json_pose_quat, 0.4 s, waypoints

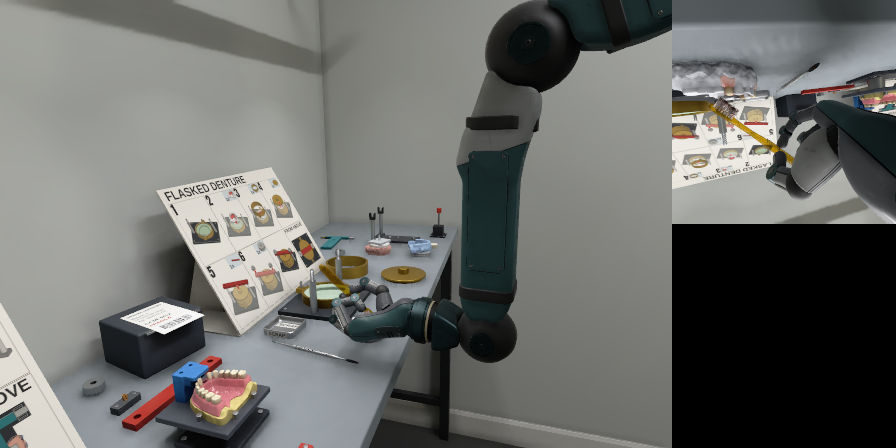R 430 472 104, 83 38 41, -15 86 -48, 1, tips 20 34 106, 24 56 108, 7 45 62. Base. Camera -243 558 364, 97 -11 -22, -13 -99 -4
{"arm": {"position": [0.430, 0.472, 0.104], "rotation": [0.839, -0.256, 0.477, -0.054], "gripper": 0.001, "thumb": [0.020, 0.034, 0.106], "index": [0.024, 0.056, 0.108], "middle": [0.007, 0.045, 0.062]}, "base": [0.000, 0.000, 0.000]}

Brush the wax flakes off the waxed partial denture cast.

{"arm": {"position": [0.431, 0.478, 0.087], "rotation": [0.839, -0.262, 0.474, -0.059], "gripper": 0.000, "thumb": [0.022, 0.039, 0.104], "index": [0.021, 0.047, 0.101], "middle": [0.007, 0.045, 0.063]}, "base": [0.000, 0.000, 0.001]}
